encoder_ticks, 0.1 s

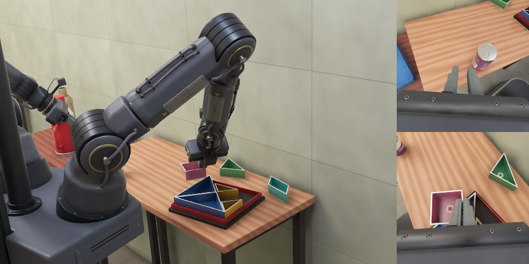R joints 31 44 25 117 46 3 60, 479 -135 778, 39 52 -76, 80 -59 0, 2. L joints 79 29 46 121 26 21 71, 421 320 839, 54 -45 -71, -64 -77 0, 16. Torso joints 454. Camera -597 -1005 1375, 73 59 -34, 61 -79 -7
2406,2552,2329,3381,2575,2086,2733,2,2948,2375,2574,3420,2341,2288,2858,16,454

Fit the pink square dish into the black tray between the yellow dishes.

2485,2518,2322,3383,2564,2131,2712,0,2947,2375,2574,3420,2341,2288,2858,16,454
